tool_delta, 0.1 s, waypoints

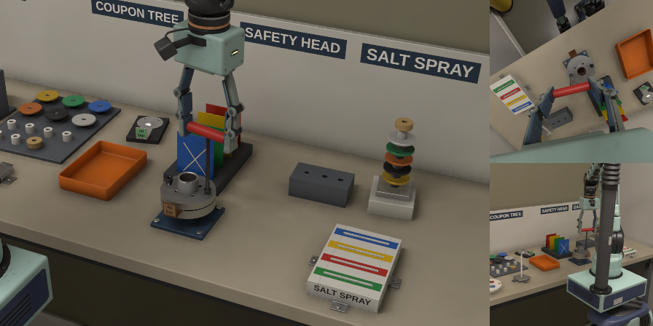R -42 590 1071, 0 100 0, -82 0 57, 78. Base. Camera 775, 2 52 86, 100 -3 0

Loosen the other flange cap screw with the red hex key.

R499500501501500391490 B501500500
